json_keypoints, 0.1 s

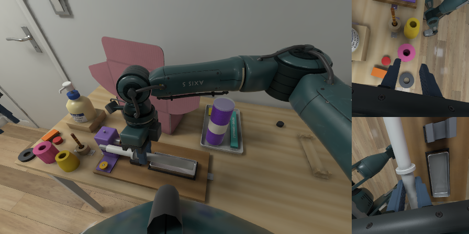R 336 69 166, -16 3 -99, 95 -27 -17, 20. L 458 513 182, -18 -45 -88, -93 36 1, 37. Base. Head -3 44. Camera 111 -4 531, 71 -4 -70, -5 -100 0
{"right": {"points": [355.7, 65.3, 284.0, 317.4, 74.6, 168.9, 354.8, 63.7, 162.4]}, "left": {"points": [479.4, 566.3, 286.9, 431.3, 522.8, 182.0, 484.3, 502.2, 181.7]}, "base": [0.0, 0.0, 0.000], "head": [-0.049, 0.773]}

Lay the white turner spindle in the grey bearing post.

{"right": {"points": [366.0, 101.7, 271.0, 337.3, 109.4, 154.3, 356.5, 103.8, 151.0]}, "left": {"points": [479.3, 566.4, 286.7, 431.2, 522.8, 181.8, 484.2, 502.2, 181.5]}, "base": [-0.1, 0.1, 0.000]}
